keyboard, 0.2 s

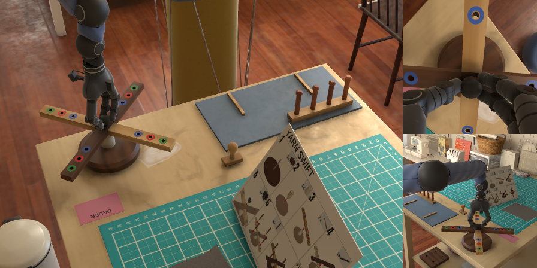R -309 1126 1263, 0 100 -1, 37 1 93, 23, tips 0 -23 176, 15 21 177, -15 22 178. Base. Camera 2163, -1 69 73, 100 2 0

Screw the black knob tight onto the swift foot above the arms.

> w1 e21 x15
